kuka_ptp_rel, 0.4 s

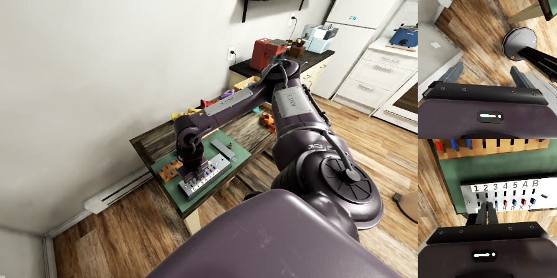R joints 97 53 -117 123 -70 -8 158, 369 -204 79, 0 0 -100, -2 -100 0, 4. L joints 154 38 -143 102 -76 44 89, 469 275 366, 0 0 -100, -74 -67 0, 110. Torso joints 841. Base. Head -42 48. Camera 115 -53 660, 50 -45 -74, -67 -75 0

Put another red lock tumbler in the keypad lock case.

R: PTP_REL {A1 -1.40, A2 -0.49, A3 -0.43, A4 -1.23, A5 1.14, A6 -1.01, A7 -0.84}
R: GRIP(0.0)
L: PTP_REL {A1 -0.11, A2 -0.10, A3 -0.01, A4 -0.14, A5 0.04, A6 0.03, A7 -0.04}
